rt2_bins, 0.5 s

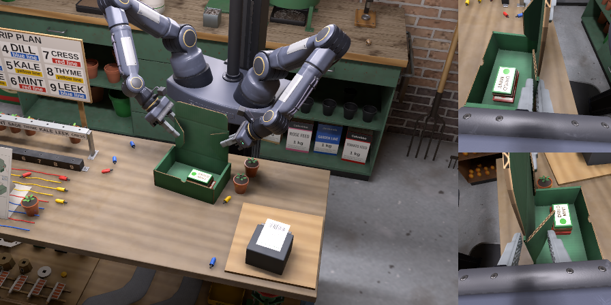R 423 12 986, -9 76 -65, 99 12 -1, 40. L 403 189 987, 8 -76 -64, -99 -11 0, 5. Base. Camera 1687 819 2160, -69 -33 -65, -46 89 4

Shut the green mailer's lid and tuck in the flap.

0 124 72 145 107 110 125 139 128 128 128 128 128 128 254 128 128 128
